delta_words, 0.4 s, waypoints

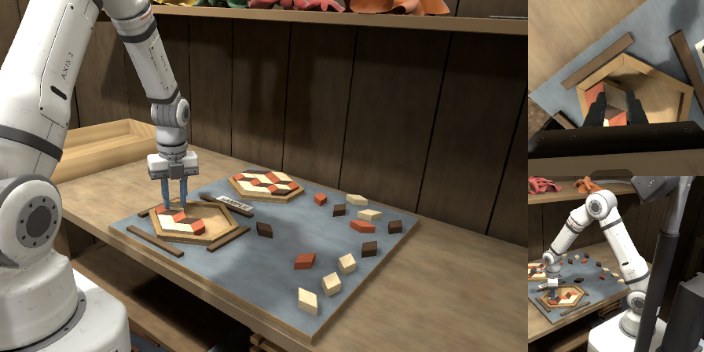R -199 439 902, 0 100 1, 92 0 39, 29. Base. Camera 495, 2 37 93, 100 -4 0

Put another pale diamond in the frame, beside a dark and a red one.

R left 1 down 1 open 15 B500500500
